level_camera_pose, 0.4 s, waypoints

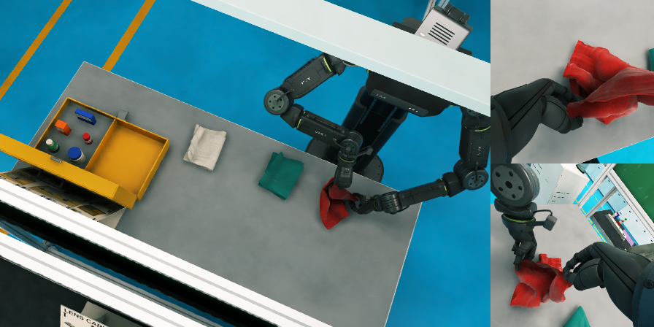R 465 1692 605, 1 99 11, -6 11 -99, 0, tips 16 38 102, 22 45 105, 3 42 103, -8 36 47, -18 35 43. L 550 1845 594, -34 57 75, 18 -74 65, 19, tips 13 -25 103, 20 -55 105, 5 -57 104, -8 -34 54, -18 -33 49. Base. Camera 1894, 6 93 37, 100 -6 0
R616923401501599511494511401000t500500500i500500500m500500500r500500500l500500500 L638961398466557575518426565019t500500500i500500500m500500500r500500500l500500500 B500500500

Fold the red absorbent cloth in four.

Rt500519490i495488495m501492495r500499500 L638961398466557575518426565013t500498501i500504500m500505501r499500501l500500501
